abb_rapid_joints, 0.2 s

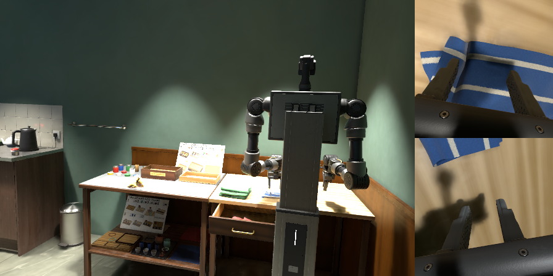R joints -12 7 -18 118 4 -86 -76, 379 -184 901, 32 6 -95, 95 2 32, 34. L joints 2 6 -37 100 39 -92 4, 403 140 855, 15 0 -99, 11 -99 2, 66. Torso joints 939. Base. Camera -1644 58 1423, 95 28 -12, 28 -96 3
T_ROB_R: MoveAbsJ [-11.8,6.6,-18.1,118.1,3.9,-86.0,-76.3], vmax, fine, tool0;
T_ROB_R: g_MoveTo 34.1;
T_ROB_L: MoveAbsJ [2.2,5.7,-36.9,99.6,39.2,-91.5,4.4], vmax, fine, tool0;
T_ROB_L: g_MoveTo 65.8;
Set_torso [938.6];
Set_base [0.0,0.0,0.0];

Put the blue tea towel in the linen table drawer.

T_ROB_R: MoveAbsJ [-11.8,6.7,-18.2,118.1,3.9,-86.0,-76.2], vmax, fine, tool0;
T_ROB_L: MoveAbsJ [4.1,5.8,-43.7,98.8,40.7,-91.5,9.8], vmax, fine, tool0;
T_ROB_L: g_MoveTo 76.9;
